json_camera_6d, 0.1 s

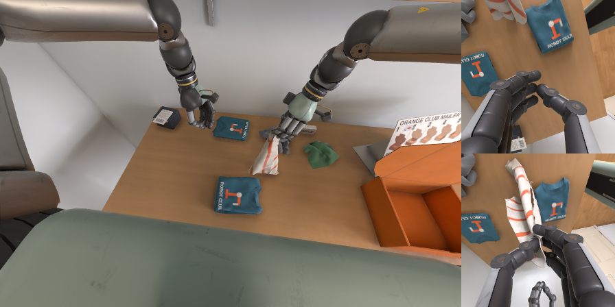R 172 -74 537, -35 60 72, -12 73 -67, 0, tips 0 -4 143, 23 1 145, 0 11 148, -23 2 145. L -99 -106 560, 16 65 74, -55 68 -48, 0, tips 0 6 144, 23 -5 146, 0 -9 147, -23 -5 146. Base. Head 7 57. Camera 1567, 0 -54 -84
{"right": {"position": [0.172, -0.074, 0.537], "rotation": [0.928, 0.325, 0.183, -0.122, 0.728, -0.675], "gripper": 0.000, "thumb": [0.000, -0.004, 0.143], "index": [0.023, 0.001, 0.145], "middle": [0.000, 0.011, 0.148], "ring": [-0.023, 0.002, 0.145]}, "left": {"position": [-0.099, -0.106, 0.560], "rotation": [0.818, 0.333, -0.470, -0.552, 0.684, -0.476], "gripper": 0.000, "thumb": [0.000, 0.006, 0.144], "index": [0.023, -0.005, 0.146], "middle": [0.000, -0.009, 0.147], "ring": [-0.023, -0.005, 0.146]}, "base": [0.000, 0.000, 0.000], "head": [0.129, 0.999]}

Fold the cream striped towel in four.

{"right": {"position": [0.171, -0.078, 0.531], "rotation": [0.934, 0.302, 0.191, -0.105, 0.742, -0.662], "gripper": 0.000, "thumb": [0.000, 0.001, 0.141], "index": [0.023, 0.002, 0.145], "middle": [0.000, 0.002, 0.144], "ring": [-0.023, 0.002, 0.145]}, "left": {"position": [-0.106, -0.104, 0.561], "rotation": [0.758, 0.401, -0.515, -0.627, 0.665, -0.405], "gripper": 0.001, "thumb": [0.000, 0.008, 0.144], "index": [0.023, -0.007, 0.146], "middle": [0.000, -0.007, 0.146], "ring": [-0.023, -0.007, 0.146]}, "base": [0.000, 0.000, 0.000], "head": [0.130, 0.998]}
